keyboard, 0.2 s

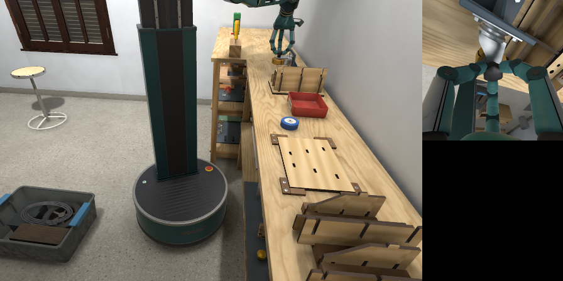R 326 294 1179, -2 99 -14, -13 -14 -98, 23, tips 0 -19 152, 17 10 152, -18 10 152. Base. Camera 1244, 1 56 83, 100 -3 0

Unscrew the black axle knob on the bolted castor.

> w1 q25 thumb 0 5 -6 index -6 -4 -9 middle 6 -4 -9
